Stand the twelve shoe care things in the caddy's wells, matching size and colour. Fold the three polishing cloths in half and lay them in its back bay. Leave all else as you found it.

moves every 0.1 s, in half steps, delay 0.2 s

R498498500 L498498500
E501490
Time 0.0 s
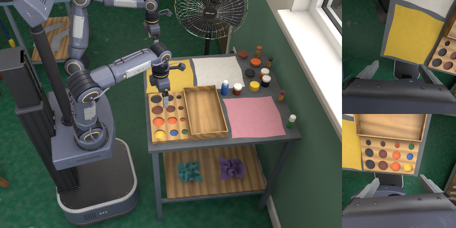C549 R490757496500600500528500404110e427695451 L479762595500600500527500404110e401697598

E504466
E508438
E510421
E510428
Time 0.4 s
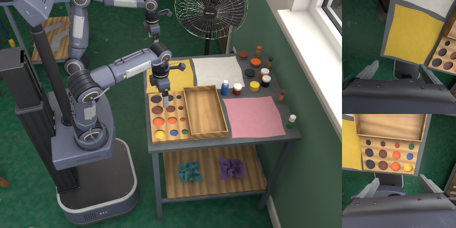C549 R490756496500600500528500404110e427695451 L479762595500600500527500404110e401697598

E507452
hold
hold
hold
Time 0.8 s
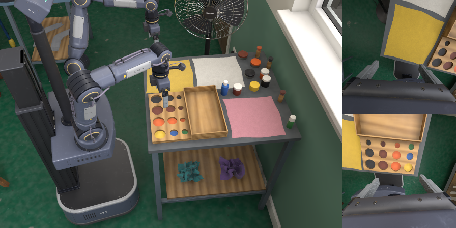C549 R490756496500600500528500404110e427695451 L479762595500600500527500404110e401697598

hold
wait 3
B500501496
B500502490
B499503483
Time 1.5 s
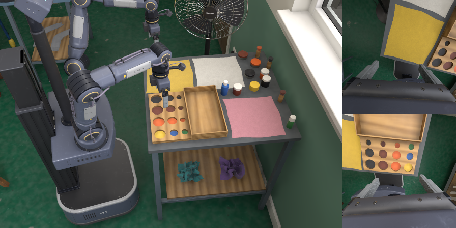C549 R490756496500600500528500404110e427695451 L479762595500600500527500404110e401697598

B499504477
B499506470
B499507464
B498508458
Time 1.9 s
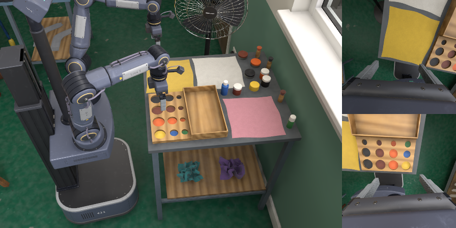C549 R488756491500600500522500402110e423695450 L482762591500600500522500402110e404697598

B498509453
B498510446
B498511442
B498512437
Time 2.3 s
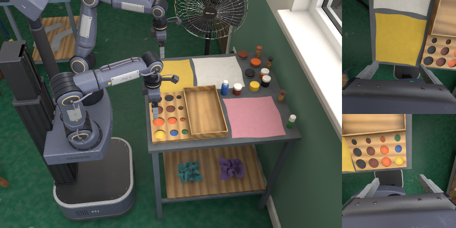C549 R481756479500600500507500400110e409695448 L490762578500600500507500400110e415697597

B498513434
B498514428
B498515425
B498515422
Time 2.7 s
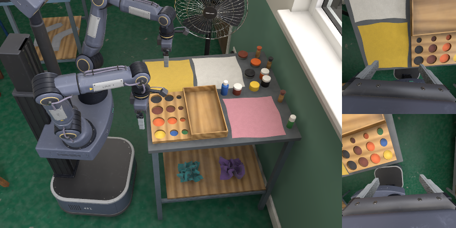C549 R471756467499600500490500401110e397695448 L497762563500600500489500401110e424697595

B498516418
B498516418
B497517415
B497516415
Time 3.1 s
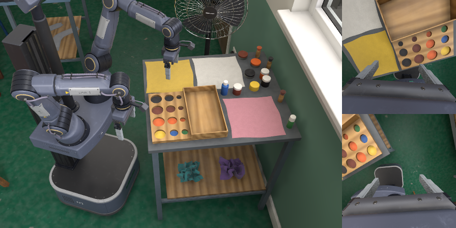C549 R454756453499600500467500406110e378695453 L502762541500600500466500406110e439697589

B498516414
B498516414
B498517415
B497516418
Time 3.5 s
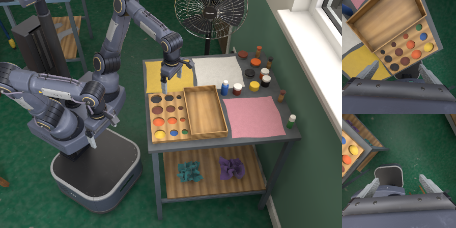C549 R430756443500600500441500419110e355695465 L501762512500600500441500420110e455697576

B498516418
B498515422
B498515425
B498514426
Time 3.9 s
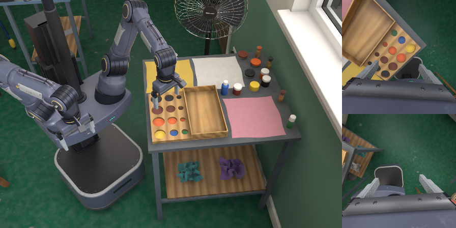C549 R410756440500600500425500434110e343695476 L494762493500600500425500434110e463697566

B498513431
B498512435
B498511440
B498511443
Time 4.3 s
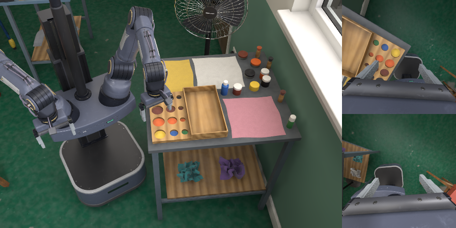C549 R390756441500600500412500452110e333695492 L484762474500600500412500452110e469697552

B498510448
B498509454
B499508462
B499507467
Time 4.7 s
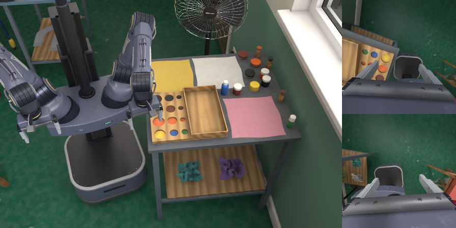C549 R376756445500600500406500467110e327695505 L474762462500600500406500467110e472697541

B499505473
B499503479
B499502486
B500501493
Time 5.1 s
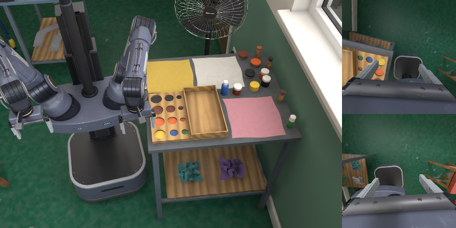C549 R367756448500600500403500477110e324695514 L466762456500600500403500477110e472697534

hold
hold
hold
hold
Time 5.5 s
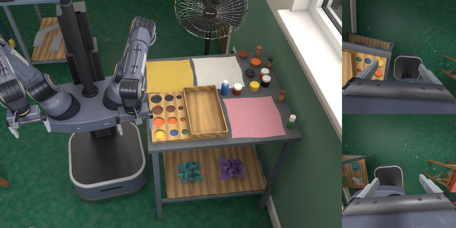C549 R366756449500600500403500478110e324695515 L465762455500600500402500478110e472697533

E507501
E528502
E558504
E591507
E619509
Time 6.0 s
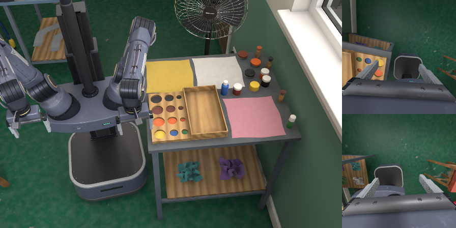C549 R366756449500600500403500478110e324695515 L465762455500600500402500478110e472697533

E640510
E654511
E657511
E650511
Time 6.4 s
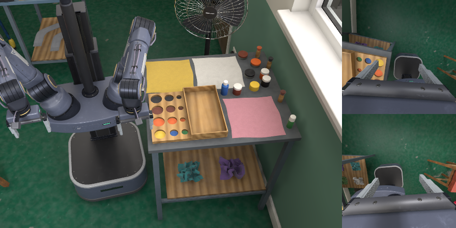C549 R366756449500600500403500478110e324695515 L465762455500600500402500478110e472697533

E634509
E607507
E574505
hold
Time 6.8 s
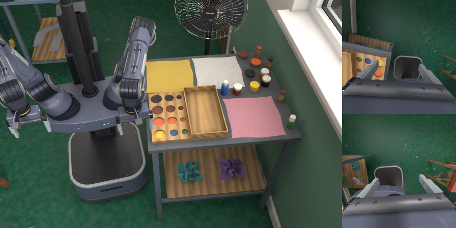C549 R366756449500600500403500478110e324695515 L465762455500600500402500478110e472697533

hold
hold
hold
hold
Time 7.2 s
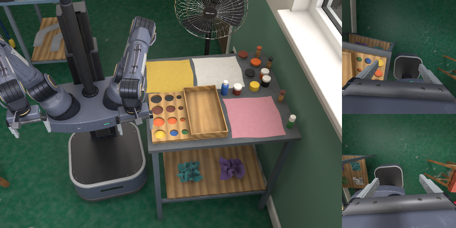C549 R366756449500600500403500478110e324695515 L465762455500600500402500478110e472697533

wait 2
L517500508498496498460
L538502515495492495460
L563504520491488491460
L578506526489486489500
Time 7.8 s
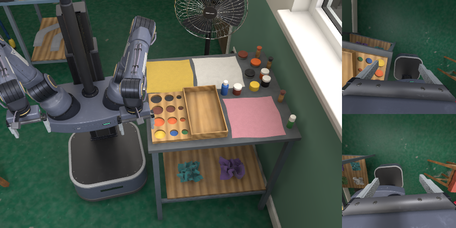C549 R366756449500600500403500478110e324695515 L468762456501600499403501476110e473696534

L591506531486484488500
L593508532488482487460
L597508532488482487473
L593506530486484488500
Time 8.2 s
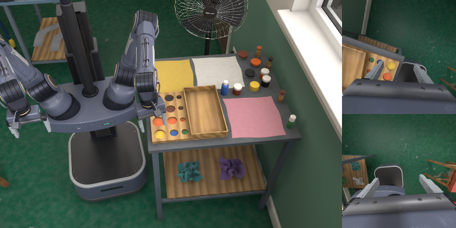C549 R366756449500600500403500478110e324695515 L485763461509599491406506465075e475695542

L593506532486482486500
L595506534486482486500
L595506532486482486500
L597506532486482486500
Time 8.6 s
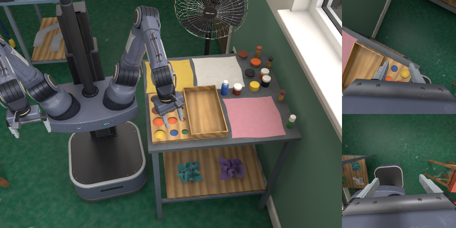C549 R366756449500600500403500478110e324695515 L506765467520597483413510452055e476695551

L593506532488482487500
L595504532488482487500
L595504532486482486500
L595504534486482486500
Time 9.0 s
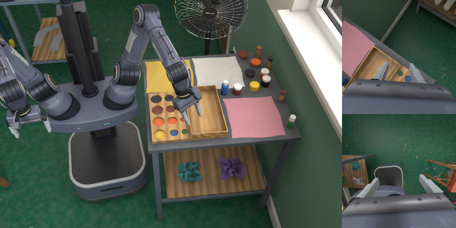C549 R366756449500600500403500478110e324695515 L530767474533592477422513439055e476695555

L593506534486482488500
L595506534486482488500
L595504532486482486500
L595504534486482486500
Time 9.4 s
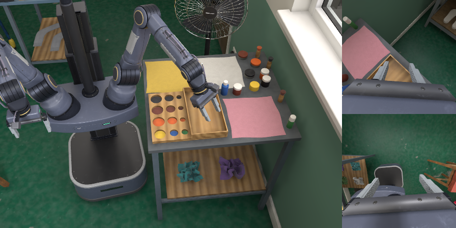C549 R366756449500600500403500478110e324695515 L548769480543586473431512429055e476695555

L591504535488482487500
L595504536486482486500
L593504532486482486500
L593504534488482485500
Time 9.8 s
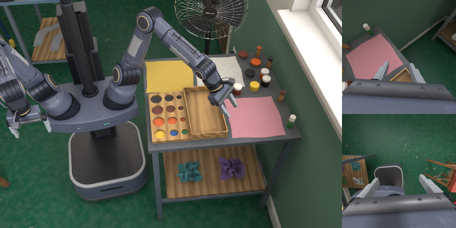C549 R366756449500600500403500478110e324695515 L569770486554579472442511419055e479697550

L595504534486482486500
L593504534486482488500
L593504534486482488500
L591506533486482486500
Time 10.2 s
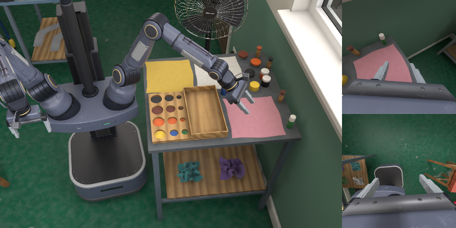C549 R366756449500600500403500478110e324695515 L590771493566570472455507411055e486700543

L592512528486482486500
L592520524486482486500
L584532513
L579544502498496496500
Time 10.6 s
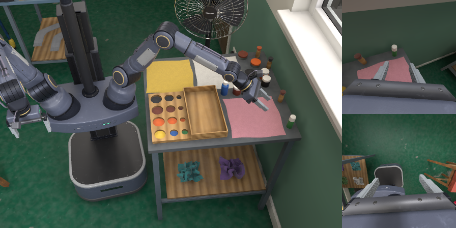C549 R366756449500600500403500478110e324695515 L613775499576560476469501405055e499711537

L566550494
L551550487
L535538487
L523528491
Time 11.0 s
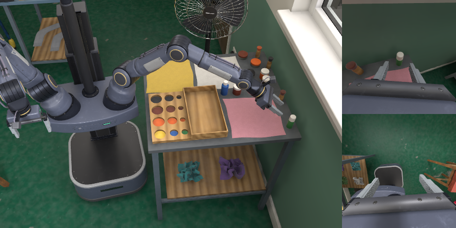C549 R366756449500600500403500478110e324695515 L627784499578559477471500404055e509722534

L511512494
hold
hold
hold
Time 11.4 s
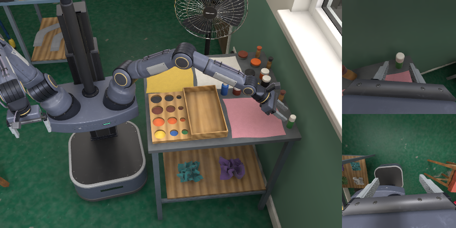C549 R366756449500600500403500478110e324695515 L632790497578559477471500404055e515730532

hold
hold
L496496502
L496494502
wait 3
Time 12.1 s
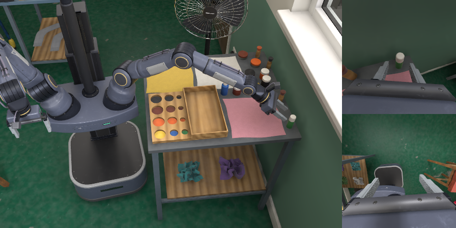C549 R366756449500600500403500478110e324695515 L632789497578558477471500404055e515730532

L502502500
L510508497
L518518496
L521524493
L523524493
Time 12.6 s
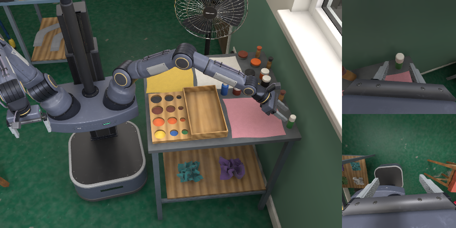C549 R366756449500600500403500478110e324695515 L633790497578558477471500404055e516731532

L525524493
L524522495
L522520495
L516514496500500498500
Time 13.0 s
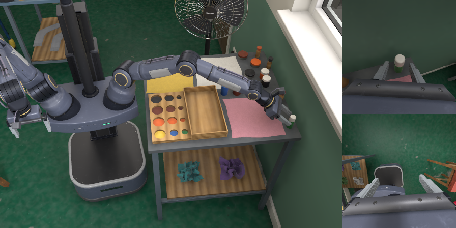C549 R366756449500600500403500478110e324695515 L638796495578559477471500404055e520741530

L510510497
L504502499
hold
hold
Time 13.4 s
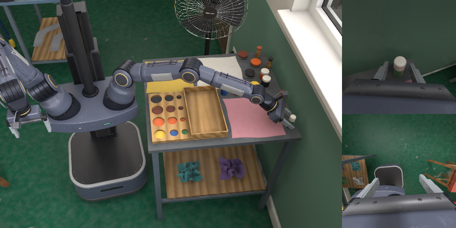C549 R366756449500600500403500478110e324695515 L642800494578558477471500404055e523749529

hold
L498496500500500500496
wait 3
L498498502500500500496
L498498502500500500496
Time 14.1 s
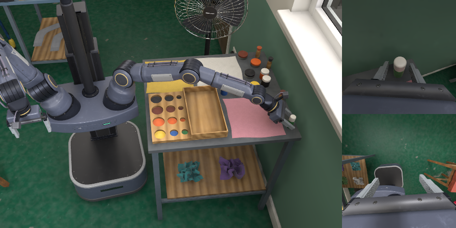C549 R366756449500600500403500478110e324695515 L643800493578558477471500404053e523749529

L498496500500500500496
L496496501500500498496
L496496501500500498496
L498496502500500500496
